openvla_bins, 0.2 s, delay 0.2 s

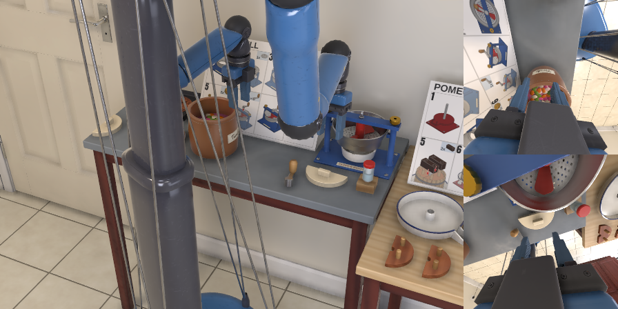R 274 -62 1743, 0 91 42, 82 24 -52, 47. L 22 -159 1841, 3 83 56, -64 45 -63, 44. Base. Camera 1087, -3 -83 -56

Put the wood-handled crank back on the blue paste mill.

99 148 134 122 103 121 127 128 128 128 128 128 128 120 128 128 128
